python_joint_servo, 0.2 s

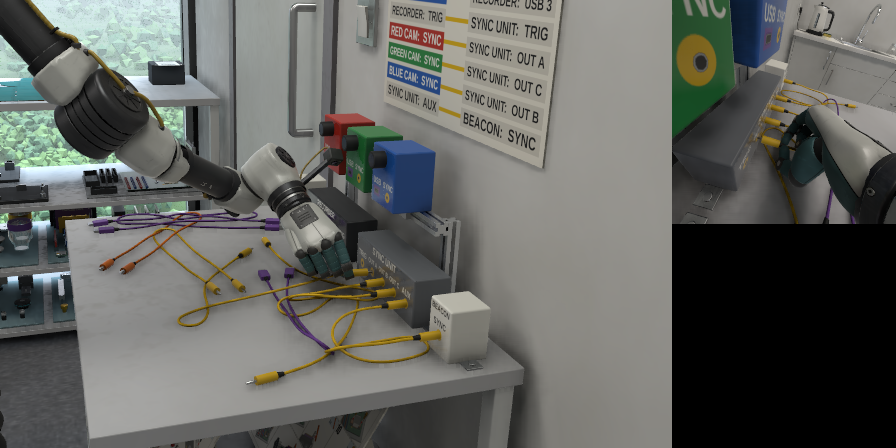R joints -1 40 52 -5 -82 153, 182 -721 21, 4 -46 -88, -89 -42 18, 0, tips 16 38 106, 19 53 108, 7 45 63, -10 43 56, -22 42 51. Torso joints 453. Base. Camera -955 -890 494, 94 16 -31, 17 -98 3
arm.servo_j([-0.010, 0.696, 0.912, -0.093, -1.437, 2.667])
arm.gripper.move(0.000)
arm.move_thumb(0.016, 0.038, 0.106)
arm.move_index(0.019, 0.053, 0.108)
arm.move_middle(0.007, 0.045, 0.063)
arm.move_ring(-0.010, 0.043, 0.056)
arm.move_little(-0.022, 0.042, 0.051)
torso.move(0.453)
base.move(0.000, 0.000, 0.000)

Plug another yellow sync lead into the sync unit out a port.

arm.servo_j([-0.006, 0.697, 0.909, -0.094, -1.435, 2.665])
arm.move_thumb(0.020, 0.055, 0.096)
arm.move_index(0.023, 0.037, 0.096)
arm.move_ring(-0.010, 0.044, 0.056)
arm.move_little(-0.021, 0.041, 0.052)
